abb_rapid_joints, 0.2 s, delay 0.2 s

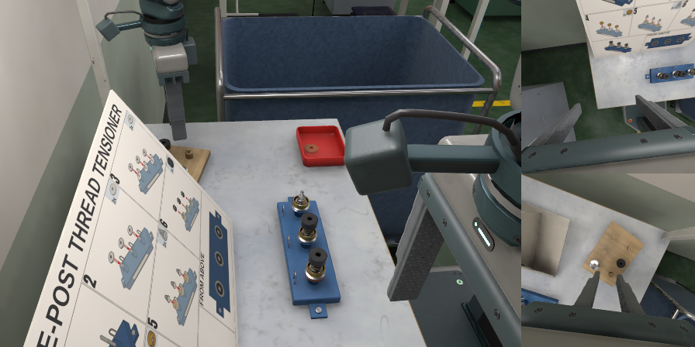R joints 100 21 -104 71 -77 83 -143, 727 -134 98, -1 1 -100, 18 -98 -1, 39. L joints -26 127 30 111 120 -77 36, 505 403 245, 0 0 -100, 0 -100 0, 128. Torso joints 669. Base. Camera 656 531 555, -9 -75 -66, -99 10 2
T_ROB_R: MoveAbsJ [99.5,21.1,-104.4,70.8,-77.3,82.6,-142.8], vmax, fine, tool0;
T_ROB_R: g_MoveTo 39.3;
T_ROB_L: MoveAbsJ [-26.1,126.6,29.9,111.5,120.1,-77.3,35.8], vmax, fine, tool0;
T_ROB_L: g_MoveTo 128.0;
Set_torso [669.4];
Set_base [0.0,0.0,0.0];

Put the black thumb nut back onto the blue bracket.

T_ROB_R: MoveAbsJ [96.1,19.9,-104.7,62.3,-79.2,81.3,-152.0], vmax, fine, tool0;
T_ROB_L: MoveAbsJ [-26.0,126.6,29.9,111.5,120.1,-77.4,35.8], vmax, fine, tool0;
Set_base [0.1,0.1,0.0];
